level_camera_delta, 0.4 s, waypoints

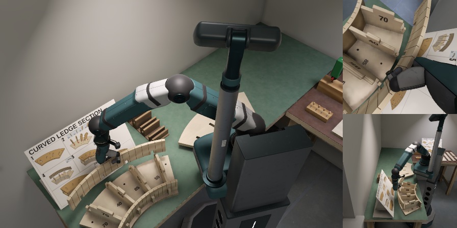R -243 1210 818, 51 80 32, -67 60 -43, 0, tips 44 45 78, 20 35 76, 6 36 72. Base. Camera 1322, 0 75 66, 100 0 0

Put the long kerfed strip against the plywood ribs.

R499504497500500500500t495502498i500500498m500500500 B500500500
